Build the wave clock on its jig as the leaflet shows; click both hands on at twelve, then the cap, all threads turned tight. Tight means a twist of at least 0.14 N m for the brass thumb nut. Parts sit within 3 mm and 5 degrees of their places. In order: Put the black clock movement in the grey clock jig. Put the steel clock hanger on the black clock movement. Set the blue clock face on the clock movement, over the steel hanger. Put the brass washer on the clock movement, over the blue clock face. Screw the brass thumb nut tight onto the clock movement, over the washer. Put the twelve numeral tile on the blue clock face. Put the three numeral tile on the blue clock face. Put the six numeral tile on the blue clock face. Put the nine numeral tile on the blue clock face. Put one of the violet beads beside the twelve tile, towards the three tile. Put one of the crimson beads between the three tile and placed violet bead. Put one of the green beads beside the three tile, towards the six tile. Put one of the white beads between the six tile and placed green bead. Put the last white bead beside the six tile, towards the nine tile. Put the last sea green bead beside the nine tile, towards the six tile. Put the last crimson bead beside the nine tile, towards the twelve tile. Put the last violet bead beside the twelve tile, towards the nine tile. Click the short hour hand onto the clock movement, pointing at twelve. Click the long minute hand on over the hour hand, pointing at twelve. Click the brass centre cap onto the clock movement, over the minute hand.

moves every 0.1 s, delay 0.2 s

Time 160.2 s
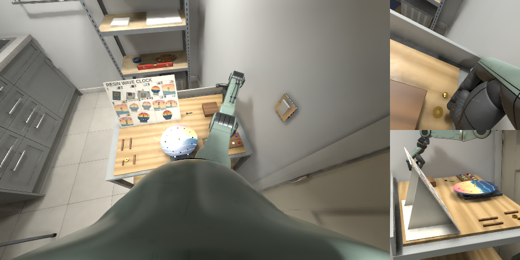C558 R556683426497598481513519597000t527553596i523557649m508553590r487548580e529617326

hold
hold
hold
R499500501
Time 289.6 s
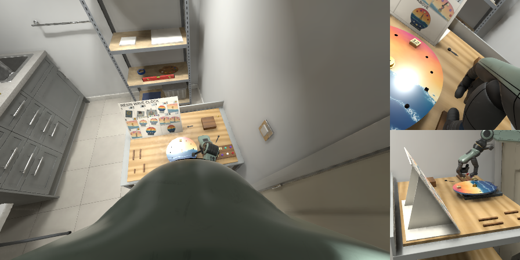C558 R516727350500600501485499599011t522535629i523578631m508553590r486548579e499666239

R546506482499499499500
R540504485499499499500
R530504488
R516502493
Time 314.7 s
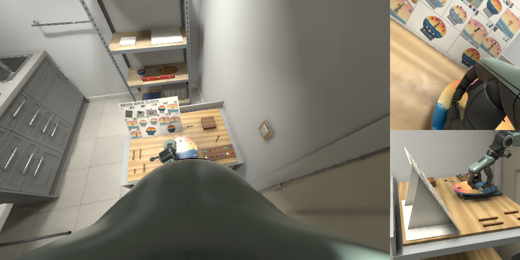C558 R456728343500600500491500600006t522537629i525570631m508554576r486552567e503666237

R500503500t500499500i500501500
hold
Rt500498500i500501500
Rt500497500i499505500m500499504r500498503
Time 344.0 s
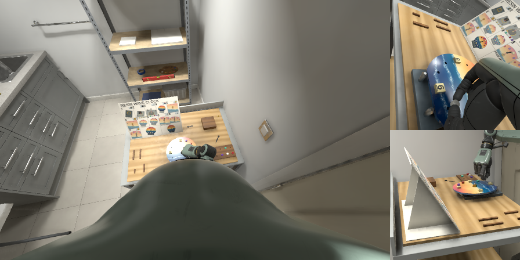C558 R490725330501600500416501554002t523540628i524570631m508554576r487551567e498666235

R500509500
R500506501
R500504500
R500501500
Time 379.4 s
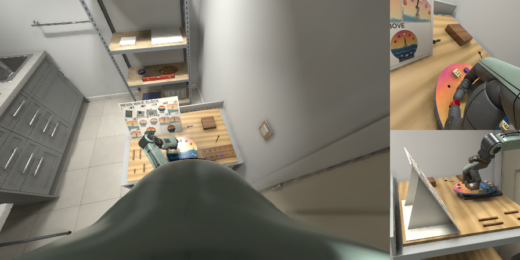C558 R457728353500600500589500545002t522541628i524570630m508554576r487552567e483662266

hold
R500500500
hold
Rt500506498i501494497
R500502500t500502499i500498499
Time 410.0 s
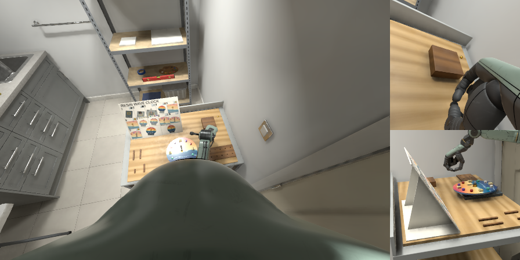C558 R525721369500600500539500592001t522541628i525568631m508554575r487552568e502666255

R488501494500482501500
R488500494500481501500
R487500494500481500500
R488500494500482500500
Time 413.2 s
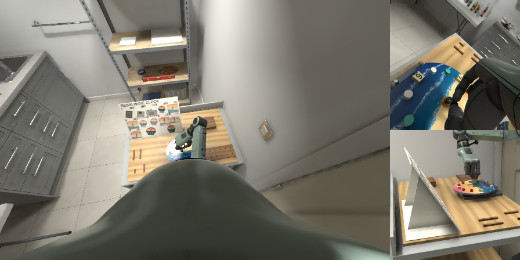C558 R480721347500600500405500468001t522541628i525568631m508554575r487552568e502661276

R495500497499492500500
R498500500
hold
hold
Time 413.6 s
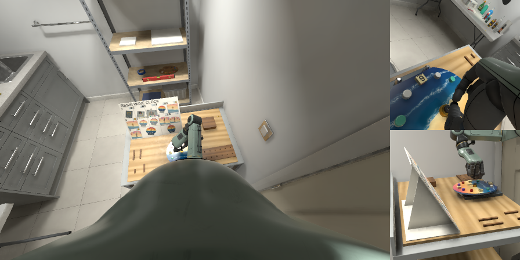C558 R476721346500600500414500450001t522541628i525568631m508554575r487552568e500660280

R500505499t502507497
R500510499
R500511500
R500508501
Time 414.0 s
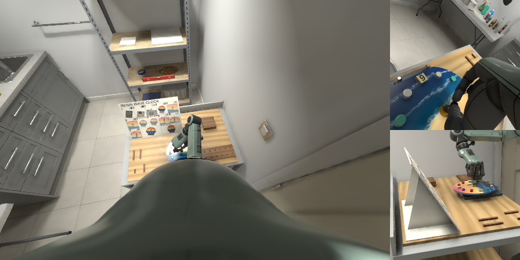C558 R476722346500600500414500450001t523541629i525568631m508554575r487552568e500660280

R500506500
hold
hold
hold
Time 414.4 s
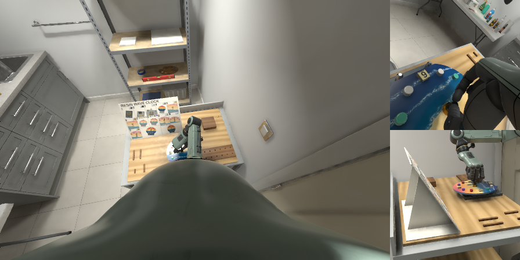C558 R476725346500600500414500450001t523541629i525568631m508554575r487552568e500660280

Rt500504499i500496499
Rt501500500i500499500
Rt500499500i500501500
hold
Rt500498500i500502500
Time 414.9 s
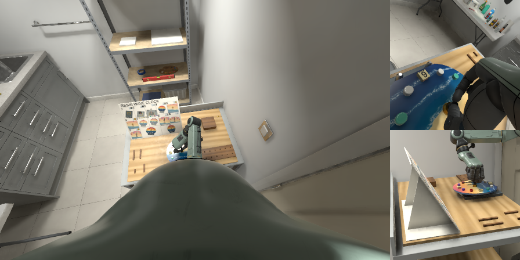C558 R476725346500600500414500450001t523541629i525568631m508554575r487552568e500660280

Rt499496500i499505500m500499505r500498504
Rt499493501i498508500m500499507r500497507
Rt499495500m500500507r500497508
Rt499498500m500500507r500499507
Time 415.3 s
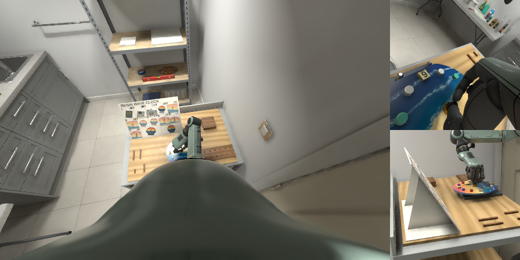C558 R476725346500600500414500450004t523539629i525571631m508554576r487552568e500660280

Rm500500506r500500505
Rm500499506
Rr500500502
R500499500
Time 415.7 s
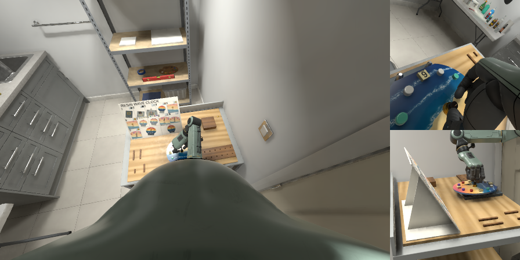C558 R476725346500600500414500450011t522535629i523577631m508553586r487549578e500660280

R500498500
R500497500500509500500
R500498500500526500500
R501500500500538501500
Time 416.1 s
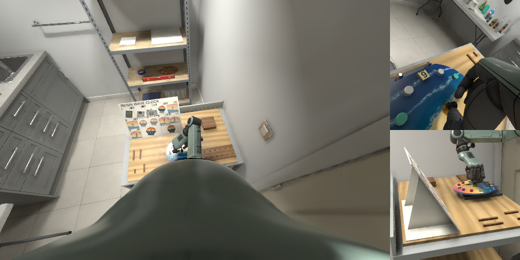C558 R476725346500600500414500450011t522535629i523577631m508552589r487549579e500660280

R501500500501542501500
R501500500501542500500
R501500500500542500500
R501500500500541500500
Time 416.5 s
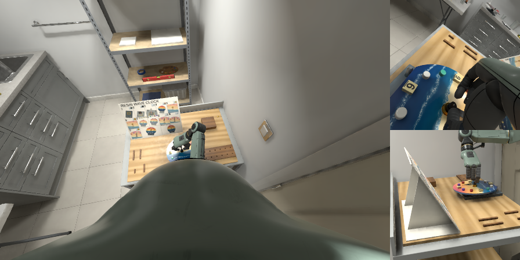C558 R476725346500600500400500498011t522535629i523577631m508552589r487549579e501664266

R501500500501538500500
R501500500502536500500
R500500499501532500500
R500500499501529500500
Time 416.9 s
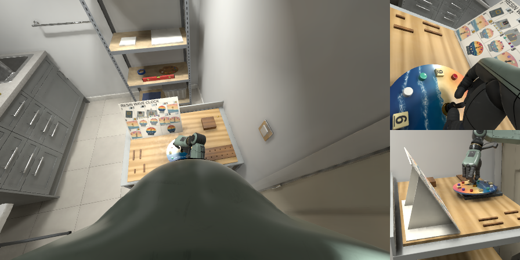C558 R477725346500600499418501557011t522535629i523577631m508552589r487549579e500666248

R501500500501528500500
R501500500501526500500
R500500500501524500500
R500500500500523500500
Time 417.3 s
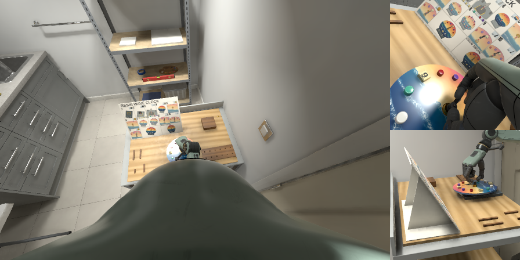C558 R477725346499600499452500588011t522535629i523577631m508552589r487549579e500666236

R500500499500523499500
R500500499500523499500
R500500500500523500500
R500500500500524500500
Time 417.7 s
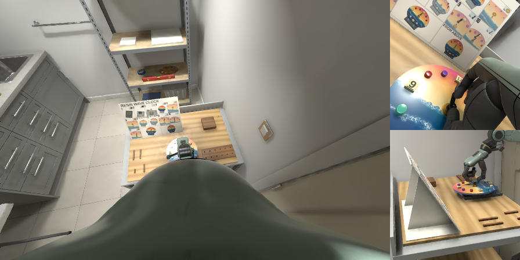C558 R477725346500600500487500599011t522535629i523577631m508552589r487549579e502666232

R500500500500525500500
R500500500500526500500
R500500499500527500500
R500500499500530500500
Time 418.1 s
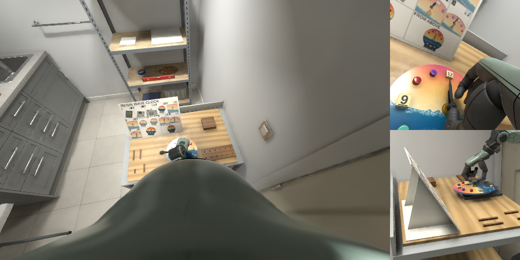C558 R477725346500600500524500597011t522535629i523577631m508552589r487549579e503666234

R500500500500533500500
R500501500499537500500
R499501499499540500500
R499501499499530500500
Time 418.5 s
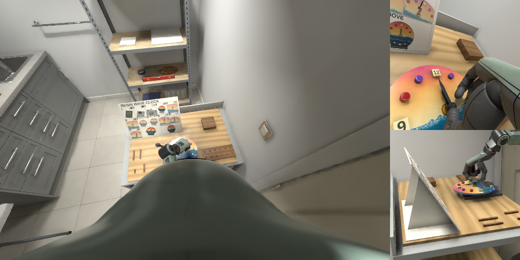C558 R478724346500600501565499576011t522535629i523577631m508552589r487549579e501666243

R500503499499513500500
R501503499
hold
R500500500
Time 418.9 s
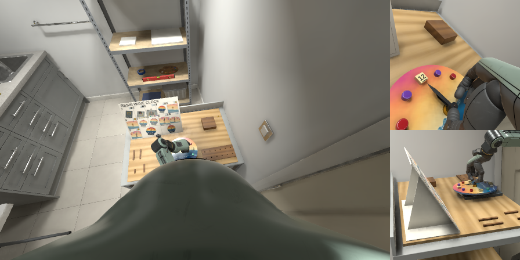C558 R478725345500600501591500542011t522535629i523577631m508552589r487549579e495666253

hold
hold
hold
Rt500502500i500497500
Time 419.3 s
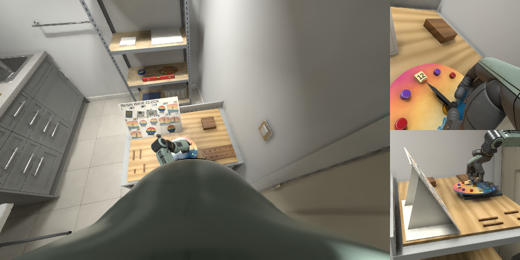C558 R478726345500600500591500542011t522535629i523577631m508552589r487549579e494666253

Rt500505500i500494500
Ri501494500
Ri501494500
Ri501494500
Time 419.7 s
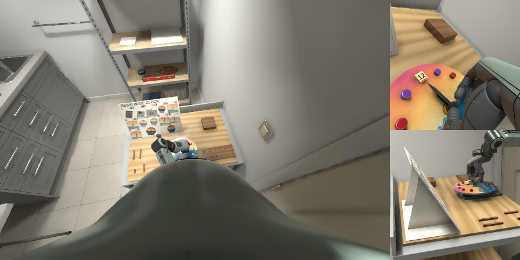C558 R478726345500600500591500542008t522536629i524575631m508552589r487549579e494666253

Rt500501500i500494500
Rt500502500i500494500
Rt500504500i500499499
Rt500501499i500497498
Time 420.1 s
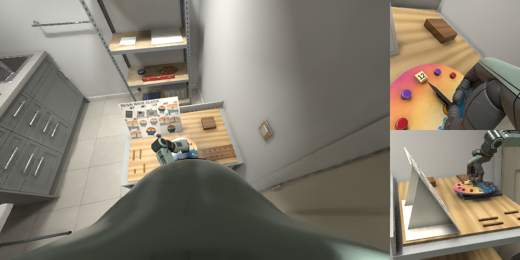C558 R478726345500600500591500542001t522540629i525568631m508552589r487549579e495666253

Rt501504498i501495497m500500498r500500498
Rt501506497i502492496m500499496r500500496
Rt501507497
Rm500500496r500500496
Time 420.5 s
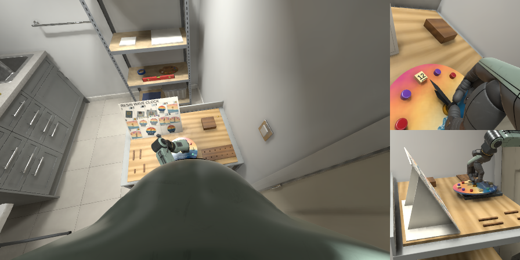C558 R478726345500600500591500542001t522540629i524567632m508552589r487549579e495666253

Rm500500496r500500497
Rm500500496r500500497
Rm500500496r500501497
hold
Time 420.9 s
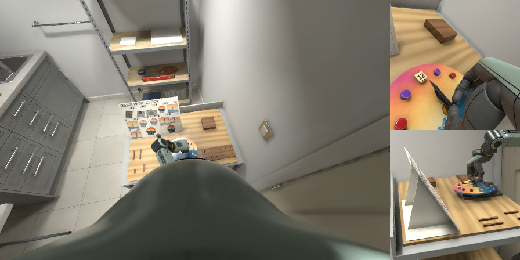C558 R478726345500600500591500542000t522540629i525567632m508552584r487549574e494666253

Rm500500496r500501497
R500502500500499500500
R500503500500498500500t501507496m500501497r500501497
R500506500
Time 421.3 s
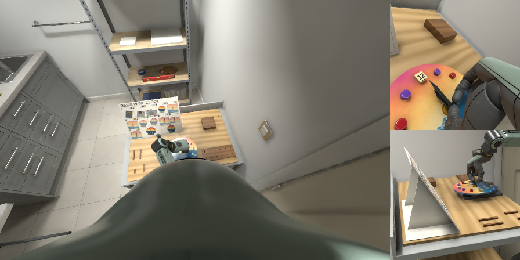C558 R478726345500600500591500542000t522540629i525567632m508552580r487550571e494666253

R500508500
R500508500t501507497m500501499r499501499
R500506500499499500500
R500500500
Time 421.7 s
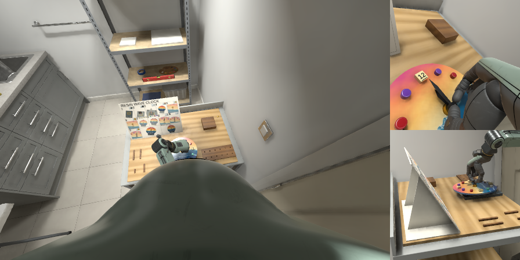C558 R477726346500600501590500544001t522540628i525567631m508553577r487551568e495666253

R500496500
R500495500
hold
R500498499
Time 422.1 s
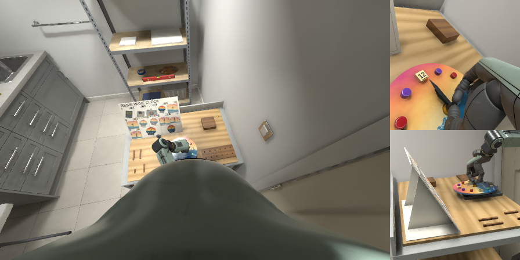C558 R478726345500600500589501545001t523540629i525567632m508554576r486552567e495666252

hold
hold
R500500500t501506497i501494496
R500501500t500503499i500497499
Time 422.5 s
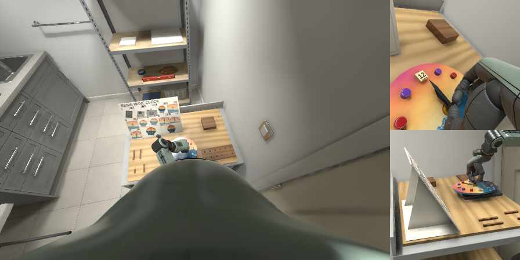C558 R478725345500600500589500545001t523540629i525566632m508554576r486552567e495666253

R500501500t500499500i500501500
hold
hold
R500499500t500498500i500503500m500499502r500499502
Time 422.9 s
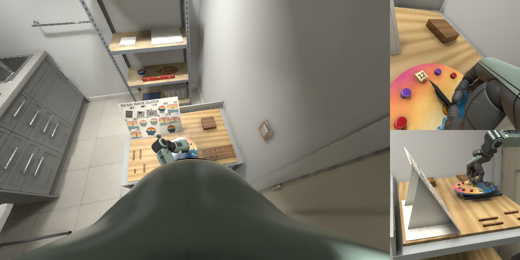C558 R478726345500600500589500545001t522540629i525567632m508554576r486552567e495666253

R500493500t500495500i499508499m500499507r500498506
R501487501t500495500i498509499m500498509r501497508
R507485506500498500500t500497500m500499509r501498508
R513486514500496500500t500501500m499500507r501499506
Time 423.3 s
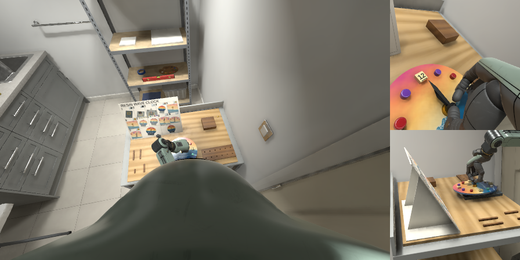C558 R478725345500600500589500545005t522537629i525570631m508553578r486551570e495666253

R521491524500494500500r500500504
R527497532500492499500
R528500533500492499500t500501500i500499500
R526500531501492500500m500500501r500500501
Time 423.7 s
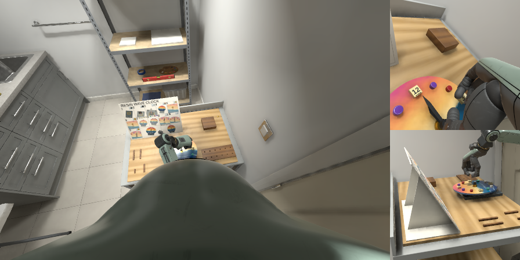C558 R483719352499600500587501550010t522536629i523577631m508552588r487548578e495666255

R521500525501494500500
R516500517501496499500
R508500509501497499500
R502500503
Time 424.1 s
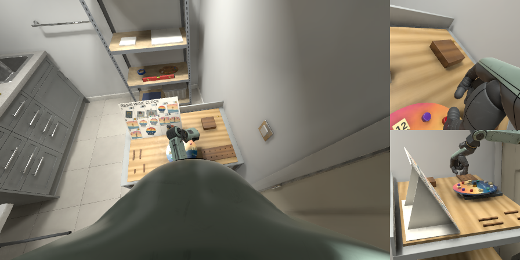C558 R495719365499600499580501559008t522536629i524576631m508552589r487549580e495665260

hold
hold
hold
hold
hold
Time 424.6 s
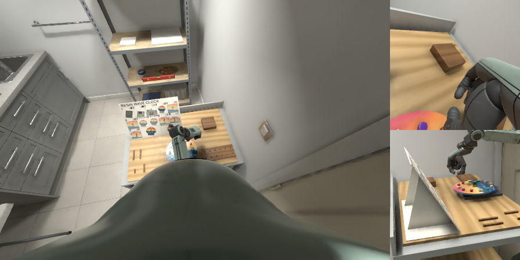C558 R497719367500600500579500562008t522536629i524576631m508552589r487549580e496665261

hold
Re500505501
R500499500e500509501
Re500510501
Re500510501
Re500513502
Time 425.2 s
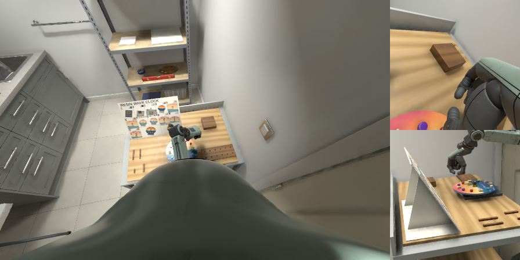C558 R497717367500600500579500562008t522536629i524576631m508552589r487549580e496665261

Re500515502
Re499516503
Re499517503
Re499518504
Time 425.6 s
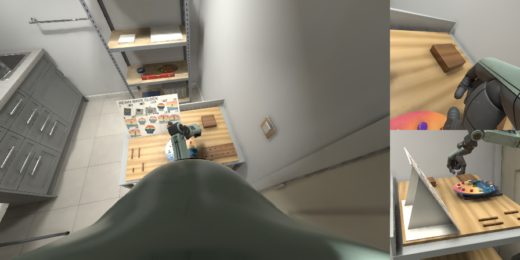C558 R497711367500600500579500562008t522536629i524576631m508552589r487549580e496665262

Re499519505
Re499519505
Re499519506
Re499519506
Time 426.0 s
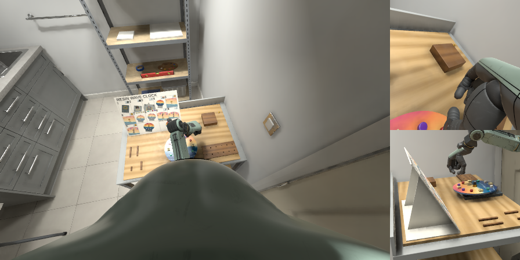C558 R497703367500600500579500562008t522536629i524576631m508552589r487549580e495664263

Re498519507
Re498519507
Re498519508
Re498518508
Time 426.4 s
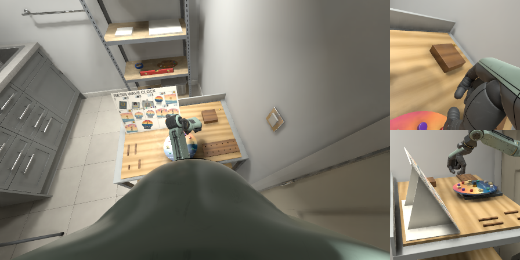C558 R497693367500600501579499562008t522536629i524576631m508552589r487549580e495664266

Re498517508
Re498517508
Re498517509
R500500500e498515509
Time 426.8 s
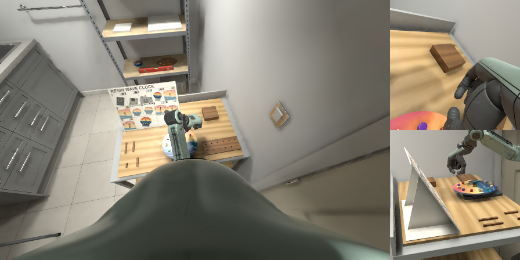C558 R497684367500600500579500562008t522536629i524576631m508552589r487549580e494663269

Re498512507
R500501500e499510506
Re499508505
hold
